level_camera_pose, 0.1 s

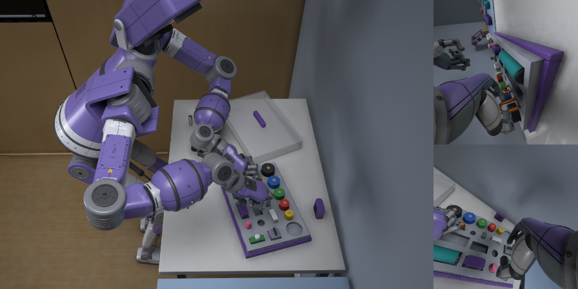R 101 1009 652, -1 100 0, 100 1 2, 18, tips 17 24 107, 17 70 108, 6 44 74, -10 40 66. L 135 1080 842, 85 46 26, -27 -3 96, 13, tips 17 -27 107, 18 -64 109, 6 -44 67, -10 -42 59. Base. Camera 1141, 0 75 66, 100 0 0
R525752413499600500600501502018t500500500i500500500m500500500r500500500 L534770460585546526473497596013t500500500i500500500m500500500r500500500 B500500500

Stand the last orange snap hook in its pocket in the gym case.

Rt500499500m500500499 L534771460585546526473497596000t500498498i501506497m500500501
